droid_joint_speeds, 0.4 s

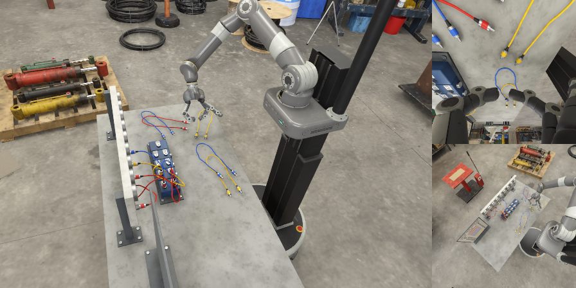R joints 80 62 38 100 -39 59 133, 400 -292 972, -1 46 -89, -100 5 4, 17, tips 0 -21 158, 30 125 157, 0 19 160, -30 125 157. Torso joints 969. Base. Camera 836 868 1989, -32 -65 -69, -93 37 8

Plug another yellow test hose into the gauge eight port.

[0.18, 0.30, -0.13, -0.17, 0.31, -0.19, 0.46, 0.89, 0.000, 0.000, 0.000, 0.000, 0.000, 0.000, 0.000, 0.000, 0.000, 0.000, 0.000, 0.000, 0.001, 0.000, 0.000, 0.000]
